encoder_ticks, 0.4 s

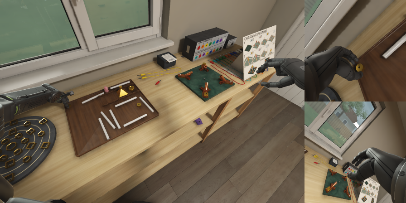R joints 86 92 -81 126 64 -19 30, 511 -288 371, 58 27 -77, 70 32 64, 28, tips 13 19 105, 20 59 105, 5 60 105, -8 34 55, -18 33 50. L joints 74 58 -111 51 69 -30 58, 571 583 35, 0 0 -100, -77 -64 0, 31, tips 13 -18 104, 20 -61 105, 5 -61 105, -9 -34 56, -18 -33 50. Torso joints 741. Base. Head 8 48. Camera 131 11 629, 66 9 -74, 14 -99 0
3026,3097,1125,3485,2774,1832,2389,28,13,19,105,20,59,105,5,60,105,-8,34,55,-18,33,50,2888,2714,789,2633,2833,1707,2705,31,13,-18,104,20,-61,105,5,-61,105,-9,-34,56,-18,-33,50,741,0,0,2048,2139,2594

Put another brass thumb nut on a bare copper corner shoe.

3026,3097,1125,3485,2774,1832,2389,28,13,19,105,20,59,105,5,60,105,-8,34,55,-18,33,50,2856,2689,795,2591,2847,1731,2697,22,13,-22,104,20,-57,105,5,-56,105,-9,-34,55,-17,-33,50,741,0,0,2048,2140,2594
